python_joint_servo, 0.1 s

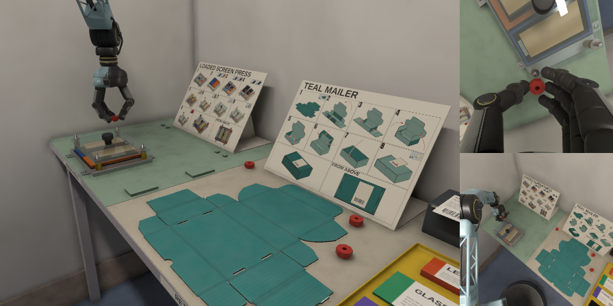R joints 15 64 10 77 -13 40 -96, 847 -123 111, 1 0 -100, -10 99 0, 25, tips 0 -24 175, 30 17 177, 0 24 179, -30 15 177. Torso joints 687. Base. Camera -362 -499 435, 93 -3 -37, -3 -100 1
arm.servo_j([0.259, 1.113, 0.171, 1.337, -0.235, 0.705, -1.678])
arm.gripper.move(0.025)
arm.move_thumb(0.000, -0.024, 0.175)
arm.move_index(0.030, 0.017, 0.177)
arm.move_middle(0.000, 0.024, 0.179)
arm.move_ring(-0.030, 0.015, 0.177)
torso.move(0.687)
base.move(0.000, 0.000, 0.000)

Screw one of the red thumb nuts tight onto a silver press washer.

arm.servo_j([0.320, 1.130, 0.221, 1.341, -0.211, 0.706, -1.734])
arm.gripper.move(0.010)
arm.move_thumb(0.000, -0.018, 0.173)
arm.move_middle(0.000, 0.014, 0.176)
arm.move_ring(-0.030, 0.016, 0.177)
